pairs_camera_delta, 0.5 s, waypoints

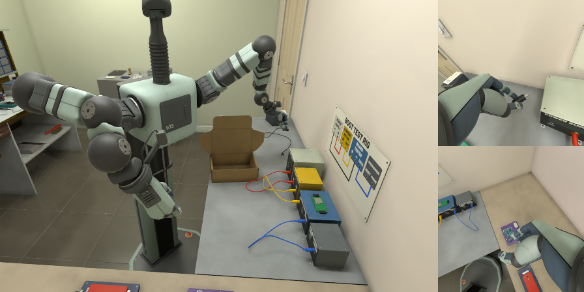R -103 125 597, 16 23 96, 49 82 -28, 13, tips 12 22 104, 12 59 105, 5 36 62, -8 34 56. L 335 -91 1326, 31 95 7, -69 28 -67, 2, tips 13 -28 105, 14 -49 106, 5 -37 57, -8 -35 51. Base. Camera 788, 1 -87 -49

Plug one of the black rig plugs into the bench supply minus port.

R: position x=-1 y=+1 z=-1 | L: position x=-47 y=+132 z=-6 rotation rx=-3.7 ry=-32.1 rz=-15.0 grip=-2 thumb thumb_x=+1 thumb_y=-5 thumb_z=-1 index index_x=+1 index_y=+5 index_z=-1 middle middle_x=+0 middle_y=+0 middle_z=+0 ring ring_x=+0 ring_y=+0 ring_z=+0 | base forward=+0 left=+0 turn_left=+0.0
